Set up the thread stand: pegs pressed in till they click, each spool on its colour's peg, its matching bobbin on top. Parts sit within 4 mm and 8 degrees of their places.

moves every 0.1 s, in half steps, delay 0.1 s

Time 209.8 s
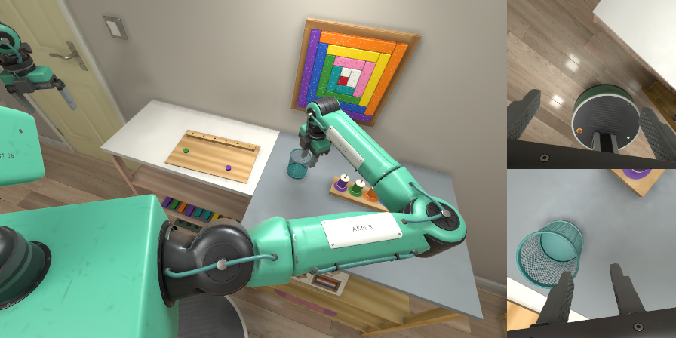C550 R554654385501600500539500408041e591603300 L348615404500600500599500517110e296572327

R389498533
R389498533
R389498533499500502500
R391498534
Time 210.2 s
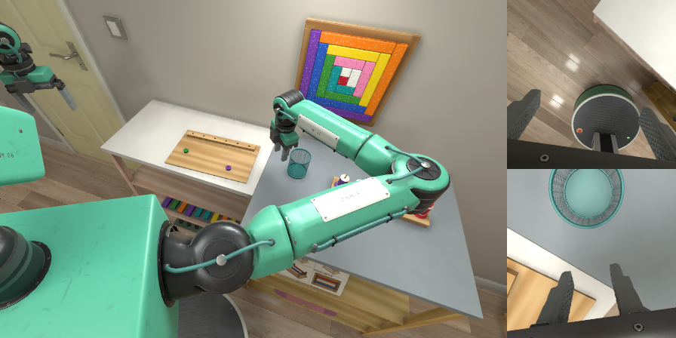C550 R530654393501600500539500408041e585592319 L348615404500600500599500517110e296572327

R391496534
R389496533e438460592
R390498531e429464591
R391498534e425468586
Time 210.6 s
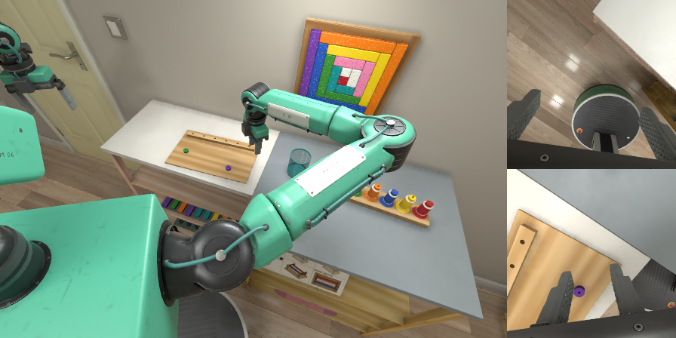C550 R507654401500600499539499408041e574584339 L348615404500600500599500517110e296572327

R392498532
R391498534
R392498532
R393498533e408490567
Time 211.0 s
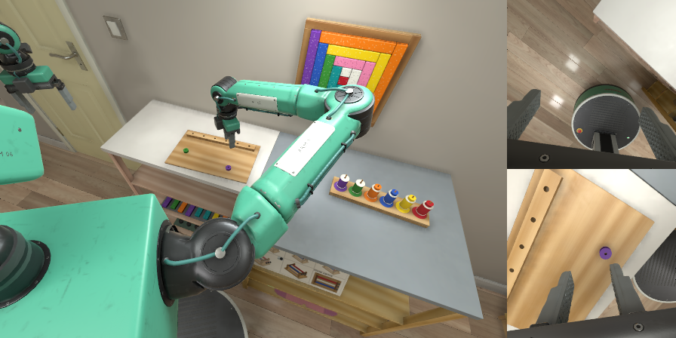C550 R483654409501600499539499408041e557578357 L348615404500600500599500517110e296572327

R391498534e401492563
R391502534e397498559
R394512532e399508553
R400528530e401522547
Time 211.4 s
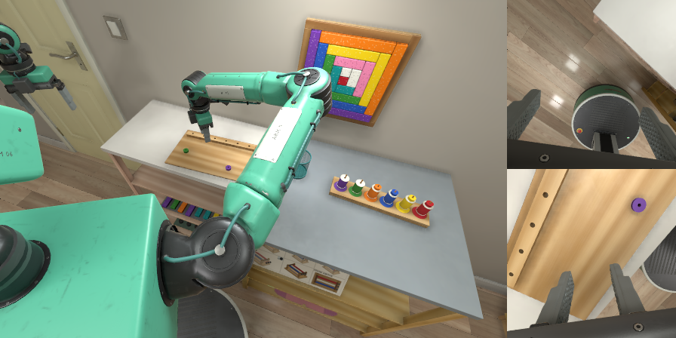C550 R460655417501600500539499408041e537577371 L347615404500600500599500517110e296572327

R407544530e405530540
R426568525502502501500
R447584516
R473578507
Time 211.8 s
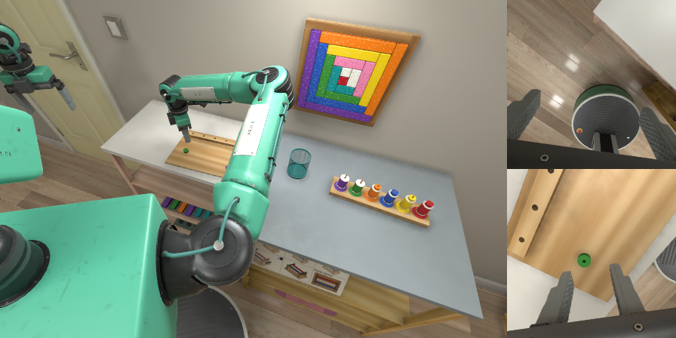C550 R440664424501600499538499408041e517582379 L347615404500600500599500517110e296572327

R492560502
R500532500
hold
hold
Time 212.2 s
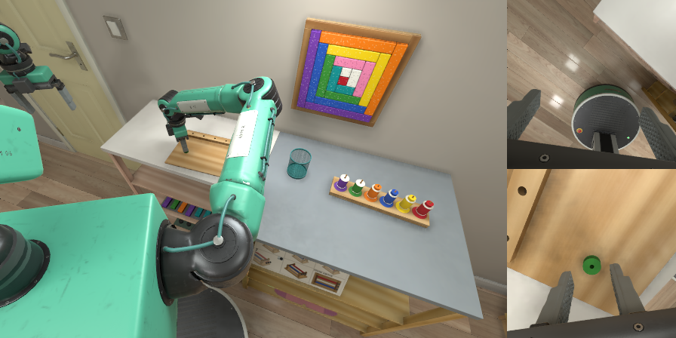C550 R436678425501600500538500408041e511590382 L347615404500600500599500517110e296572327

hold
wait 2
R504498498
R505498499
hold
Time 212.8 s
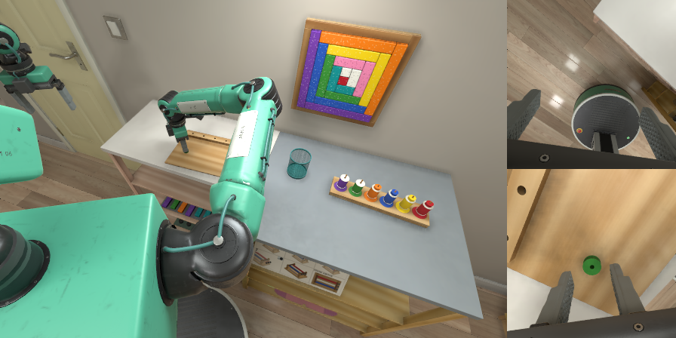C550 R436678425500600500538500408041e512590382 L347615404500600500599500517110e296572327

hold
hold
R499512497
R499524497
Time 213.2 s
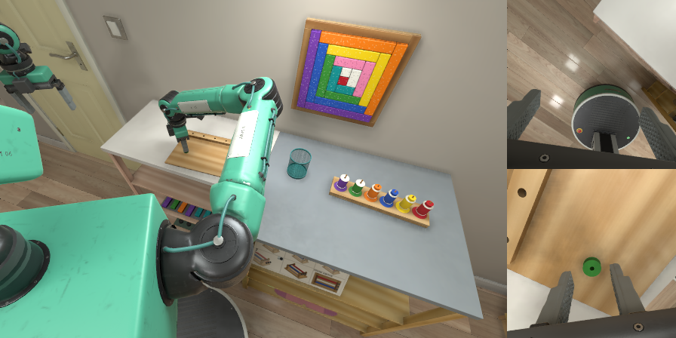C550 R437678426500600500538500408041e512590382 L347615404500600500599500517110e296572327

R501526498
R501518498
R502510497
R502504497
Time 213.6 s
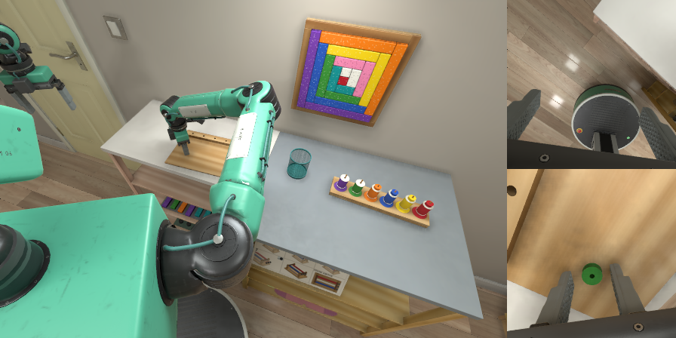C550 R436683425500600500538500408041e511593382 L347615404500600500599500517110e296572327

hold
hold
R501498498500500500477
hold
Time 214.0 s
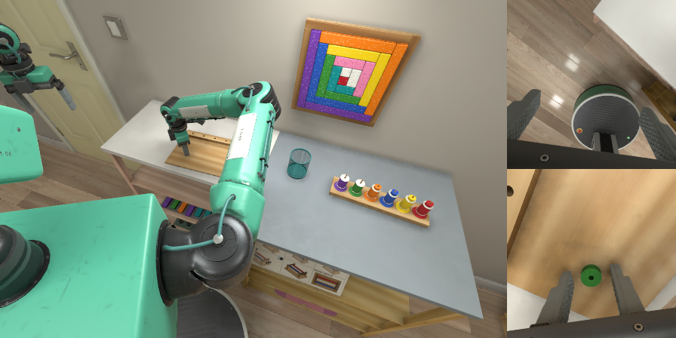C550 R436683425500600500538500408041e511593382 L347615404500600500599500517110e296572327

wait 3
R501498498500500500496
hold
hold
R504468498
R508434498e513464494
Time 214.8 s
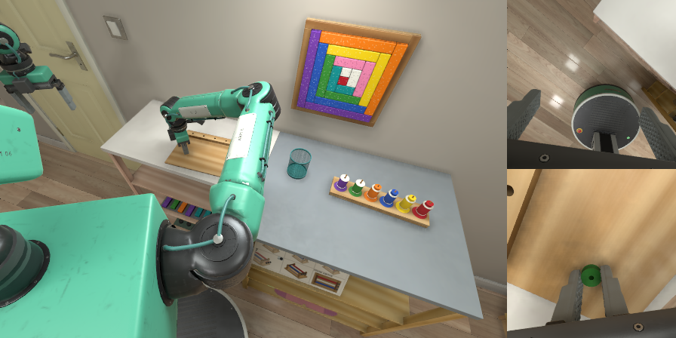C550 R436683425501600500538499408021e511593382 L347615404500600500599500517110e296572327

R520408493e528450488
R536402486e539448483
R558408480
R577424475
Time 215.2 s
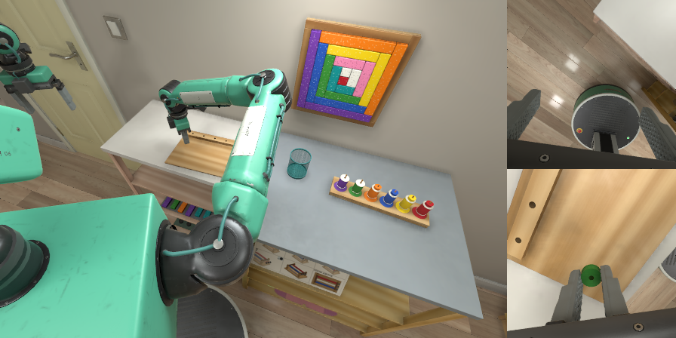C550 R442664424500600500538500408021e517583379 L347615404500600500599500517110e296572327

R594448469
R603468465
R606484464e592494451
R608492465e590502448
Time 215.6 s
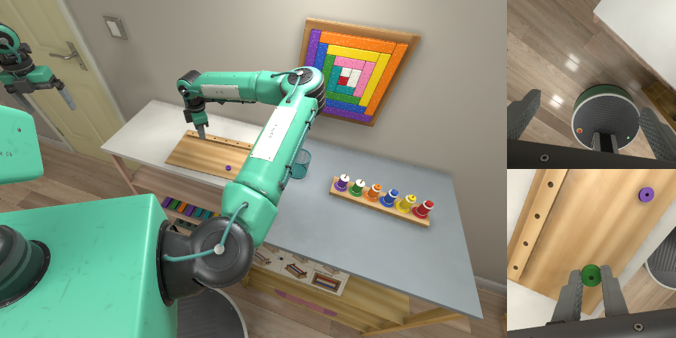C550 R462654417500600500538500408021e536577371 L347615404500600500599500517110e296572327

R606498464500498500500e588506442
R608500465e583510439
R609498463
R609498463
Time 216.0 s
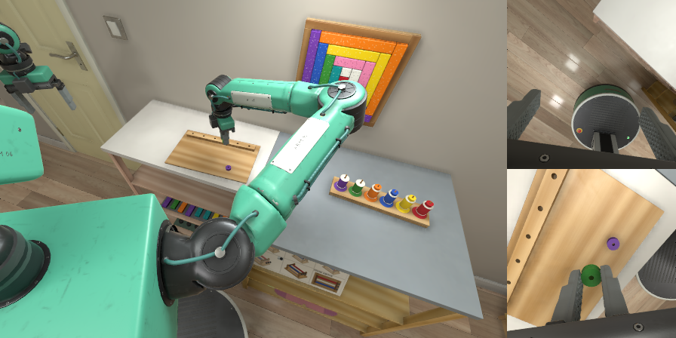C550 R485654409500600500539501408021e556578358 L347615404500600500599500517110e296572327

R607498462
R606498464
R606498464
R606498464e552526421
